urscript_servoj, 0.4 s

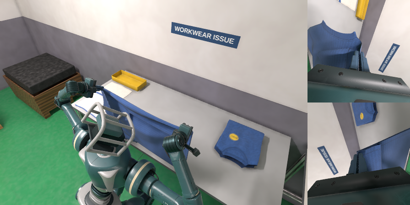R joints 25 109 49 117 -69 96 -50, 285 -337 1250, 85 1 -53, -53 -1 -85, 3. L joints 148 66 -65 120 -76 112 -33, 283 287 1250, 85 0 -53, 53 1 85, 4. Torso joints 255. Base. Camera -265 -514 1923, 62 44 -66, 58 -81 0
servoj([0.4355, 1.8960, 0.8633, 2.0404, -1.2012, 1.6700, -0.8754]) # right
rq_move(248) # right
servoj([2.5918, 1.1569, -1.1281, 2.0903, -1.3308, 1.9594, -0.5784]) # left
rq_move(245) # left
set_torso([0.255])
set_base([0.000, 0.000, 0.0000])

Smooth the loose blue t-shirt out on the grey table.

servoj([0.3390, 1.9074, 0.7978, 2.0426, -1.2368, 1.5876, -0.8825]) # right
rq_move(253) # right
servoj([2.4921, 1.1646, -1.1911, 2.0906, -1.3881, 1.8953, -0.6106]) # left
rq_move(252) # left
